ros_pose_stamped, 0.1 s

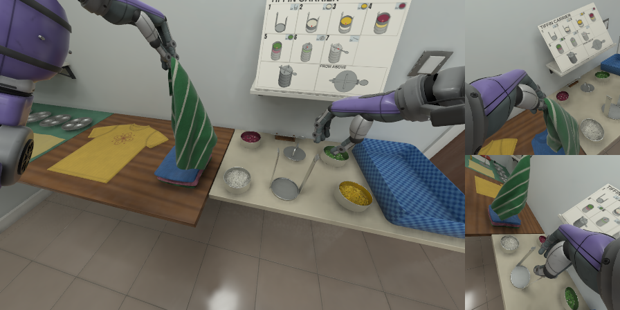R 447 -217 1114, 12 7 -99, 86 50 14, 27, tips 15 26 125, 21 68 125, 4 68 125, -12 69 122. L 594 149 1244, 5 -30 -95, -90 39 -17, 0, tips 15 -46 125, 21 -54 126, 3 -48 126, -12 -47 122. Base. Head 0 42. Camera 166 0 1331, 74 0 -67, 0 -100 0
right_pose: {position: {x: 0.4473, y: -0.2174, z: 1.1135}, orientation: {x: 0.498, y: 0.865, z: 0.059, w: 0.034}}
right_gripper: {position: 0.0273}
right_thumb: {thumb_x: 0.0152, thumb_y: 0.0257, thumb_z: 0.1246}
right_index: {index_x: 0.0210, index_y: 0.0681, index_z: 0.1254}
right_middle: {middle_x: 0.0041, middle_y: 0.0679, middle_z: 0.1249}
right_ring: {ring_x: -0.0124, ring_y: 0.0688, ring_z: 0.1218}
left_pose: {position: {x: 0.5935, y: 0.1490, z: 1.2441}, orientation: {x: 0.532, y: -0.832, z: 0.142, w: 0.063}}
left_gripper: {position: 0.0000}
left_thumb: {thumb_x: 0.0146, thumb_y: -0.0460, thumb_z: 0.1247}
left_index: {index_x: 0.0213, index_y: -0.0535, index_z: 0.1262}
left_middle: {middle_x: 0.0031, middle_y: -0.0483, middle_z: 0.1259}
left_ring: {ring_x: -0.0124, ring_y: -0.0471, ring_z: 0.1219}
base: {forward: 0.0000, left: 0.0000, turn_left: 0.000}
head: {pan: 0.002, tilt: 0.734}

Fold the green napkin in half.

right_pose: {position: {x: 0.4474, y: -0.2171, z: 1.1136}, orientation: {x: 0.498, y: 0.865, z: 0.059, w: 0.034}}
right_gripper: {position: 0.0275}
right_thumb: {thumb_x: 0.0154, thumb_y: 0.0255, thumb_z: 0.1248}
right_index: {index_x: 0.0210, index_y: 0.0685, index_z: 0.1257}
right_middle: {middle_x: 0.0041, middle_y: 0.0689, middle_z: 0.1252}
right_ring: {ring_x: -0.0125, ring_y: 0.0688, ring_z: 0.1218}
left_pose: {position: {x: 0.5936, y: 0.1493, z: 1.2441}, orientation: {x: 0.532, y: -0.832, z: 0.142, w: 0.063}}
left_thumb: {thumb_x: 0.0222, thumb_y: -0.0906, thumb_z: 0.0968}
left_index: {index_x: 0.0187, index_y: -0.0256, index_z: 0.1112}
left_middle: {middle_x: 0.0058, middle_y: -0.0340, middle_z: 0.1174}
left_ring: {ring_x: -0.0124, ring_y: -0.0473, ring_z: 0.1219}
base: {forward: -0.0018, left: 0.0271, turn_left: -0.010}
